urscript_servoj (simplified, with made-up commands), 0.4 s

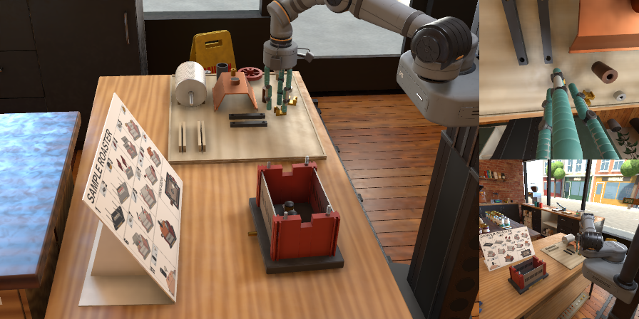R joints -57 111 73 52 -18 66 -111, 437 -267 43, 0 1 -100, 63 -78 -1, 40. Torso joints 874. Base. Camera 742 1320 877, -10 -83 -54, -99 11 2
servoj([-0.9890, 1.9307, 1.2724, 0.9058, -0.3069, 1.1437, -1.9390])
rq_move(175)
set_torso([0.874])
set_base([0.000, 0.000, 0.0000])

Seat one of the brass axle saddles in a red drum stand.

servoj([-0.9907, 1.9312, 1.2898, 0.9037, -0.3000, 1.1225, -1.9318])
set_base([0.000, 0.000, 0.0001])
